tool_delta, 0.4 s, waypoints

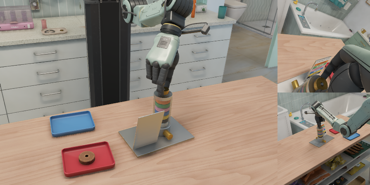R 91 412 781, -1 100 0, -46 0 -89, 14, tips 19 32 148, 20 78 150, 8 54 76, -13 52 67. Camera 1438, 1 48 88, 100 -3 0

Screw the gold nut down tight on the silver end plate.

R500500500500500525486t504516496i502485496m500500501r500500500
